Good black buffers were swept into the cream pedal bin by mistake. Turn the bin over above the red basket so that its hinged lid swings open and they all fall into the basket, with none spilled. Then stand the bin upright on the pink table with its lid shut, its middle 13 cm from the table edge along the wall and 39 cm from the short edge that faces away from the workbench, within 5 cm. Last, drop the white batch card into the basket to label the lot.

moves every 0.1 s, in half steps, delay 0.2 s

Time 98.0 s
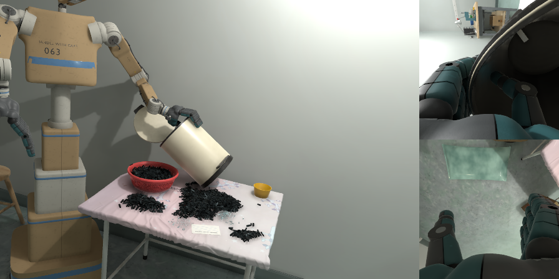C516 R330610527499600501588500547156t500404681i543593684m514593684r486593684l457593684e285552595 L494611706595525483476597504000t500516679i543492682m514492682r486492682l457492682e393564785

hold
hold
hold
hold
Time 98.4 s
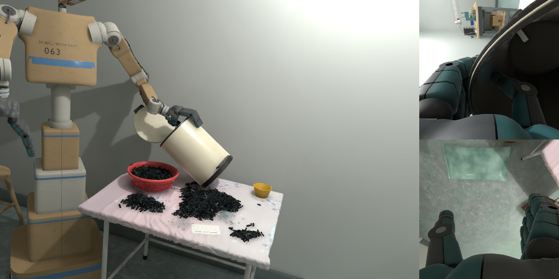C516 R330610527499600501588500547156t500404681i543593684m514593684r486593684l457593684e285552595 L494611706595525483476597504000t500516679i543492682m514492682r486492682l457492682e393564785

hold
hold
hold
hold
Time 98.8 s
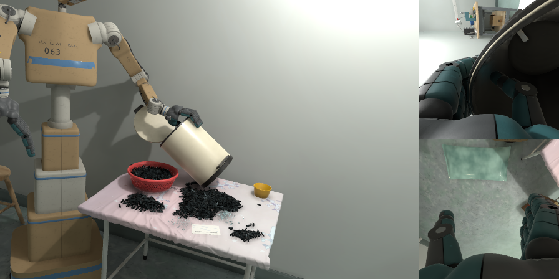C516 R330610527499600501588500547156t500404681i543593684m514593684r486593684l457593684e285552595 L494611706595525483476597504000t500516679i543492682m514492682r486492682l457492682e393564785

hold
hold
Lm500505498
hold
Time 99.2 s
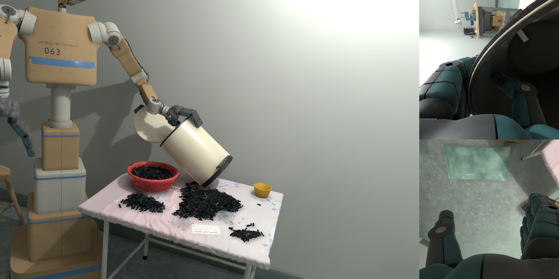C516 R330610527499600501588500547156t500404681i543593684m514593684r486593684l457593684e285552595 L494611706595525483476597504000t500516679i543492682m514492682r486492682l457492682e393564785

hold
hold
hold
hold
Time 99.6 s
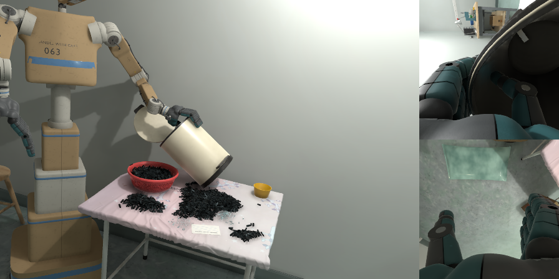C516 R330610527499600501588500547156t500404681i543593684m514593684r486593684l457593684e285552595 L494611706595525483476597504000t500516679i543492682m514492682r486492682l457492682e393564785

hold
hold
hold
hold
